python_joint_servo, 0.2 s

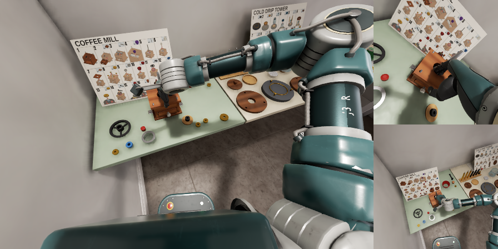R joints 107 26 -108 116 59 -63 83, 503 61 117, 3 3 -100, 95 32 3, 51, tips 19 27 124, 21 94 126, 3 91 125, -10 40 66, -21 39 60. Torso joints 566. Base. Camera 123 -7 514, 54 -4 -84, -7 -100 0
arm.servo_j([1.874, 0.457, -1.891, 2.030, 1.034, -1.091, 1.454])
arm.gripper.move(0.051)
arm.move_thumb(0.019, 0.027, 0.124)
arm.move_index(0.021, 0.094, 0.126)
arm.move_middle(0.003, 0.091, 0.125)
arm.move_ring(-0.010, 0.040, 0.066)
arm.move_little(-0.021, 0.039, 0.060)
torso.move(0.566)
base.move(0.000, 0.000, 0.000)

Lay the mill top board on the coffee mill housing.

arm.servo_j([1.904, 0.468, -1.882, 2.053, 1.064, -1.103, 1.452])
arm.gripper.move(0.050)
arm.move_thumb(0.019, 0.026, 0.123)
arm.move_index(0.021, 0.094, 0.127)
arm.move_middle(0.003, 0.090, 0.125)
